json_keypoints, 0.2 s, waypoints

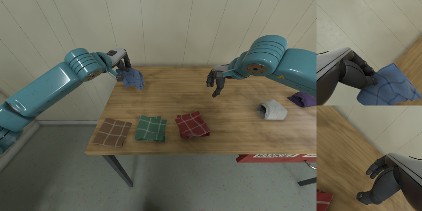R 603 -230 933, 9 0 -100, 100 0 9, 49, tips 15 15 124, 21 79 125, 4 79 125. L 702 139 982, 56 -16 -82, -79 21 -58, 0, tips 14 -37 125, 21 -51 126, 6 -52 126. Base. Head 0 45. Camera 211 0 1226, 71 0 -71, 0 -100 0
{"right": {"points": [592.3, -230.4, 1052.8, 568.8, -230.1, 930.3, 637.1, -230.1, 936.3], "thumb": [14.8, 15.0, 124.3], "index": [21.1, 78.5, 125.2], "middle": [4.1, 78.6, 124.9]}, "left": {"points": [635.2, 157.9, 1079.8, 693.9, 141.3, 976.0, 709.7, 137.1, 987.5], "thumb": [14.3, -37.4, 125.2], "index": [21.4, -51.5, 126.0], "middle": [5.7, -51.9, 125.8]}, "base": [0.0, 0.0, 0.000], "head": [-0.001, 0.784]}

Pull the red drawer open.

{"right": {"points": [591.9, -230.9, 1052.9, 568.4, -230.5, 930.3, 636.8, -230.6, 936.5], "thumb": [14.9, 15.4, 124.3], "index": [21.1, 78.7, 125.2], "middle": [4.2, 78.7, 124.9]}, "left": {"points": [634.8, 157.5, 1080.1, 693.6, 141.0, 976.3, 709.4, 136.8, 987.8], "thumb": [20.3, -78.6, 102.4], "index": [17.7, -24.1, 111.4], "middle": [4.9, -37.0, 117.3]}, "base": [-31.3, -42.5, 0.000], "head": [-0.002, 0.784]}
